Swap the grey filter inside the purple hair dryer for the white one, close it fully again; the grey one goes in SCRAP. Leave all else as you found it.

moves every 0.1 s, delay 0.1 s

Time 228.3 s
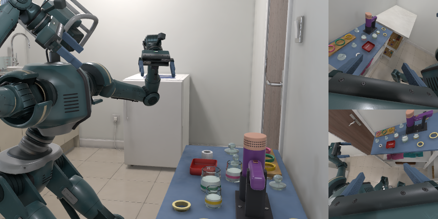C511 R441517508565568535517532407110e382534444 L496537593512556418402495482110e482570676

hold
R500498500 L500498500
R500492500e500491500 L500491500e500491500
R500483500e499483500 L500483500e499483500
R500477500e500477500 L500477500e500477500
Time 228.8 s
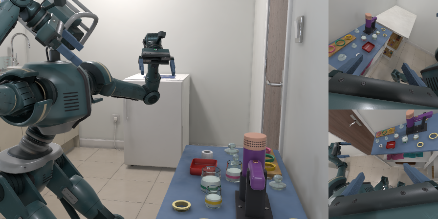C511 R441513508565568535517532407110e383530444 L496532593512556418402495482110e482566676

R500474500e503475501 L500474500e502475499
R500474500e504475501 L500474500e503474499
R500479500e501480500 L500480500e500480500
R500481500e500481500 L500481500e499481500
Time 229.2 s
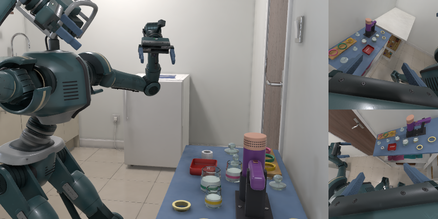C511 R441502508565568535517532407110e384520444 L496522593512556418402495482110e483555676

R500479500e500479500 L500479500e500479500
R500481500e498480500 L500480500e499480500
R500487500e494484499 L500487500e496486502
hold
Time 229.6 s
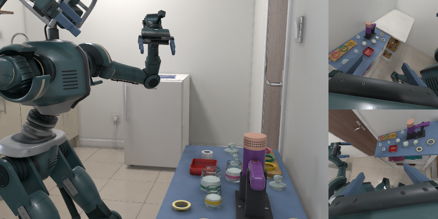C511 R441494508565568535517532407110e383512444 L496514593512556418402495482110e482547676

hold
R500500500
hold
hold
